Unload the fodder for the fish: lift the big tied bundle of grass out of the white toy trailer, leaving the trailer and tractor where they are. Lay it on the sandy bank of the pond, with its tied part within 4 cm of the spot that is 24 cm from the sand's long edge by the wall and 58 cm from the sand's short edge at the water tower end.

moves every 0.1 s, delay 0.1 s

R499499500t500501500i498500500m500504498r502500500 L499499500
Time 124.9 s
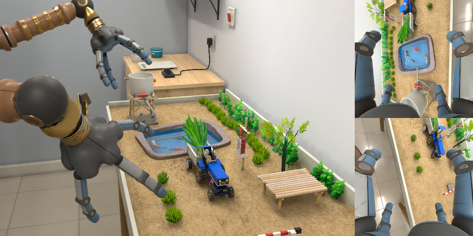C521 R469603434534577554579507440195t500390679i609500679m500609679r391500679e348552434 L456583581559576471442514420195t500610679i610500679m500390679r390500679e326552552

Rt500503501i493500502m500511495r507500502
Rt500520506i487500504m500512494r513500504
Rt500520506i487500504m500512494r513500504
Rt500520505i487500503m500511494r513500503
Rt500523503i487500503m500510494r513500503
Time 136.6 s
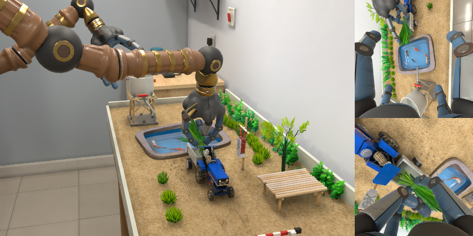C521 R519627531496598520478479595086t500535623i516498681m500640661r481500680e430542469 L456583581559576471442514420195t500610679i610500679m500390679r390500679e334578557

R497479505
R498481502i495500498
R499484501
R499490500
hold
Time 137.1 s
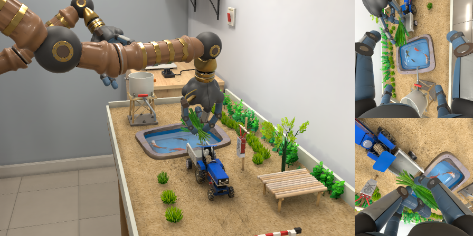C521 R518617534496598520478479595086t500535622i516498682m500640661r481500680e429542469 L456583581559576471442514420195t500610679i610500679m500390679r390500679e334578557

hold
hold
R500498499500503500500
R500497500500507499500
R501497502499513497500
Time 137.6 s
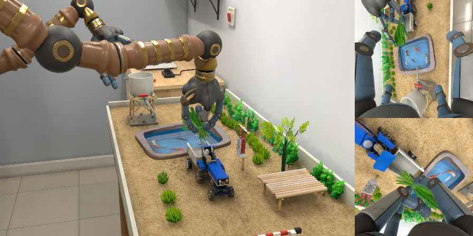C521 R518617534496598520481479596086t500535622i516498682m500640661r481500680e429542469 L456583581559576471442514420195t500610679i610500679m500390679r390500679e334578557

R502496504499518495500
R503496506501523494500
R505496507502527493500
R506497507503528493500
R507497508504528492500
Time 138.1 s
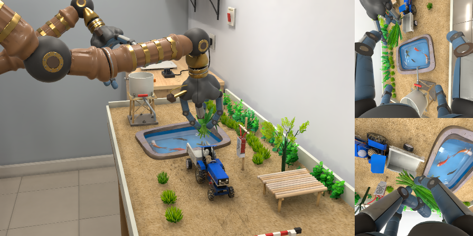C521 R522615537514597519519478596086t500535622i515498682m500640661r481500680e422548470 L456583581559576471442514420195t500610679i610500679m500390679r390500679e334578557

R508499508505527492500
R508500510506527492500
R508503510508527492500
R508505511509526492500
R509508510510526492500
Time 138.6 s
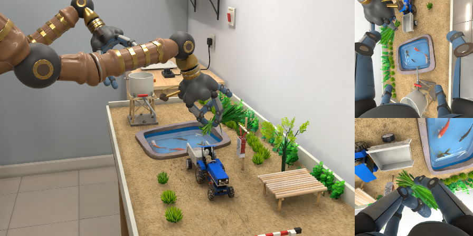C521 R527616543536592517560463571086t500535622i515498682m500640661r481500680e415552473 L456583581559576471442514420195t500610679i610500679m500390679r390500679e334578557

R510512511511525492500
R510520511512524492500
R510526511513522491500
R508529509510516493500
R505529506507510495500
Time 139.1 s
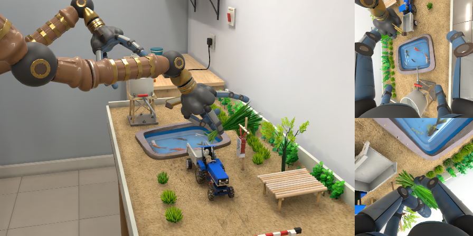C521 R535628549556581514577442527086t500535622i515498682m500640661r481500680e411552479 L456583581559576471442514420195t500610679i610500679m500390679r390500679e334578557

R503526504505506497500
R502522501503503498500
R503517499501501499500
R502513499
R501508499
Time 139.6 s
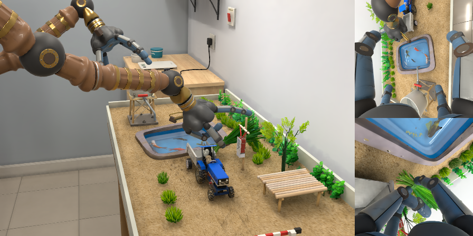C521 R537639551560579514577439519086t500535622i515498682m500640661r481500680e415548482 L456583581559576471442514420195t500610679i610500679m500390679r390500679e334578557

R500504499
hold
hold
hold
hold
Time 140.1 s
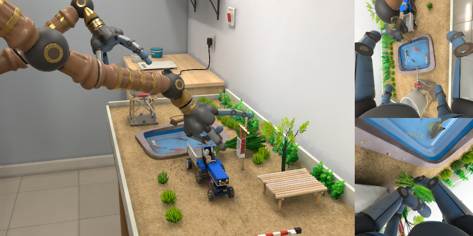C521 R537641551560579515577439519086t500535622i515499681m500640661r481500680e418545484 L456583581559576471442514420195t500610679i610500679m500390679r390500679e334578557

hold
hold
R499498498
hold
hold
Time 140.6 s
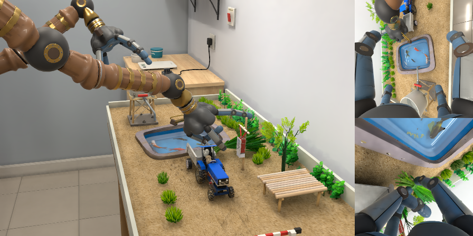C521 R538641551559579515577439519086t500535622i515499681m500640661r481500680e418545484 L456583581559576471442514420195t500610679i610500679m500390679r390500679e334578557

R498498498
hold
hold
hold
Ri505500501r495500500
hold
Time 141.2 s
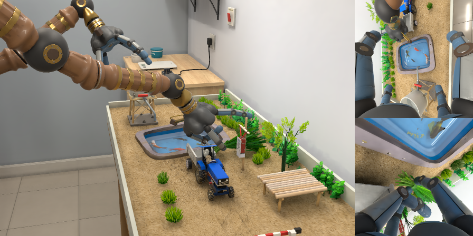C521 R537641551559579515577439519086t500535622i515498681m500640661r481500680e417545483 L456583581559576471442514420195t500610679i610500679m500390679r390500679e334578557

Rt500500502i505500501r495500500
Rt500500501i505501501r495500500
Rt500500499i505501500r495500500
Ri505501501r495500500
Ri505501500r495500500
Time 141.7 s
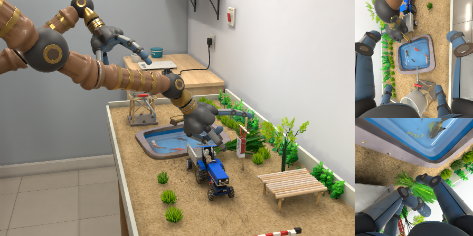C521 R537641551559579515577439519086t500535623i522499683m500640661r474500679e417545483 L456583581559576471442514420195t500610679i610500679m500390679r390500679e334578557

Ri505501500r495500500
Ri505500500r495500500
Rt500500502i505500500r496500500
Rt500500501i505500500
Rt500500499i505500500
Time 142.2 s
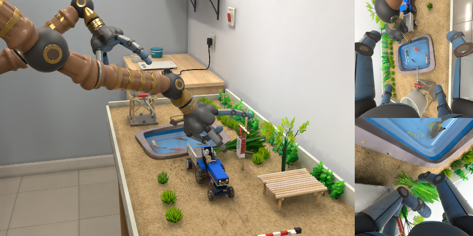C521 R537641551559579515577439519086t500535622i530500683m500640661r467500679e417545483 L456583581559576471442514420195t500610679i610500679m500390679r390500679e334578557

Rt500500499i505500500
R499494498i505500500
R498488498i505500499
R496479496501500499500
R495470495502500499500t500500502i501500499
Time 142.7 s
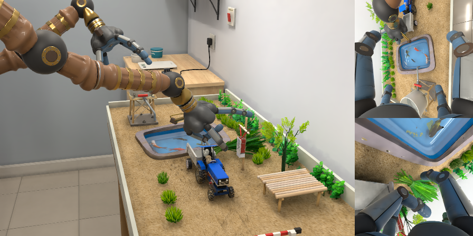C521 R537639551559579515577439519086t500535622i537500682m500640661r466500679e416547482 L456583581559576471442514420195t500610679i610500679m500390679r390500679e334578557

R493463492504499499500t500500501i498500498 L499499498
R491458490506498498500t500500499
R488456486508498497500i498500498
R485453483510498496500i499500499
R480455478511497496500
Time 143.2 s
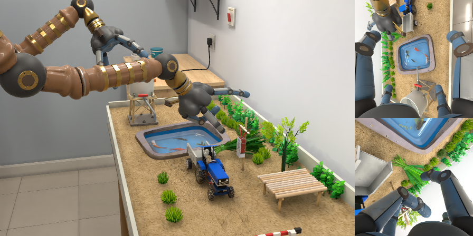C521 R533618547561575523574435516086t500535622i535500680m500640661r466500679e403560472 L456583581559576471442514420195t500610679i610500679m500390679r390500679e334578557

R475460474511496495500
R473469471510497496500t500500502
R472479471508498497500t500500501
R477489477505499498500t500500499
R485496484
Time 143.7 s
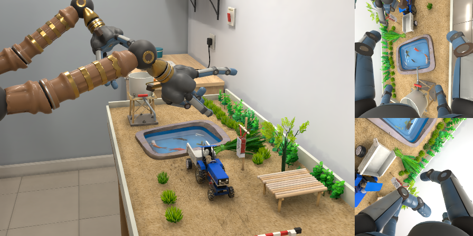C521 R520599534565565539569428507086t500535623i535500679m500640661r466500679e385572456 L456583581559576471442514420195t500610679i610500679m500390679r390500679e334578557

R493499491
R497499497
Rt500500501
Rt500500503
Rt500500501
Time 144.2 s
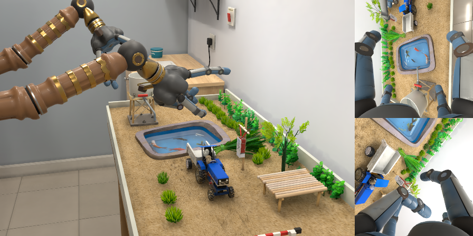C521 R515598530565564540568427506086t500535622i535500679m500640661r466500679e380574452 L456583581559576471442514420195t500610679i610500679m500390679r390500679e334578557

R499499498t500500499
hold
hold
hold
hold
Rt500500502
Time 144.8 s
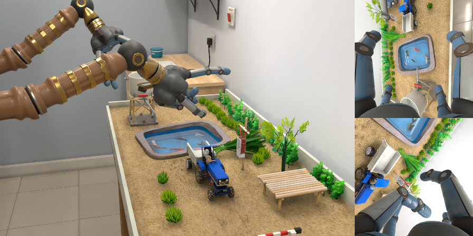C521 R515598530565564540568427506086t500535622i535500679m500640661r466500679e380574452 L456583581559576471442514420195t500610679i610500679m500390679r390500679e334578557

Rt500500501
Rt500500499
hold
hold
hold
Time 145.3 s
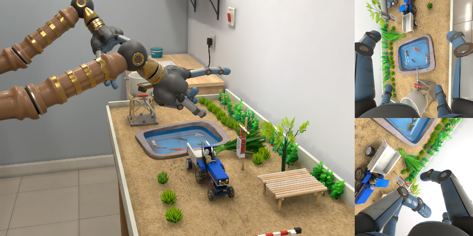C521 R515598530565564540568427506086t500535621i535500679m500640661r466500679e380574452 L456583581559576471442514420195t500610679i610500679m500390679r390500679e334578557

Rt500499501
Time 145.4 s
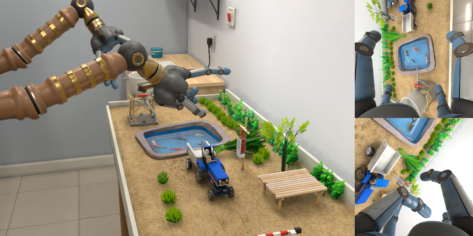C521 R515598530565564540568427506086t500535621i535500679m500640661r466500679e380574452 L456583581559576471442514420195t500610679i610500679m500390679r390500679e334578557

Rt500500502
Rt500500501
hold
Rt500500499
hold
hold
hold
Rt500500502
Rt500500501
Rt500500499
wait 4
Rt500500502
Rt500500501
Rt500500499
done
